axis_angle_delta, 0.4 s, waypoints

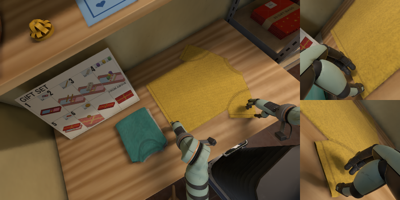R 347 -121 30, 1 0 -100, 99 -17 1, 28, tips 13 19 104, 18 60 105, 3 60 105. L 487 176 29, 1 0 -100, -99 16 -1, 28, tips 12 -19 104, 18 -59 105, 4 -59 105. Base. Camera 436 245 655, 38 -9 -92, -61 -77 -17

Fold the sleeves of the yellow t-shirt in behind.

right position: 0.1 -0.4 -1.4; rotation: 0.11 -0.99 -0.02 1.2; gripper: 2.8; thumb: 0.0 0.0 0.0; index: 0.0 0.0 0.0; middle: 0.0 0.0 0.0
left position: 0.0 -0.3 -1.6; rotation: -0.05 -1.00 0.02 1.8; gripper: 2.8; thumb: 0.0 0.0 0.0; index: 0.0 0.0 0.0; middle: 0.0 0.0 0.0
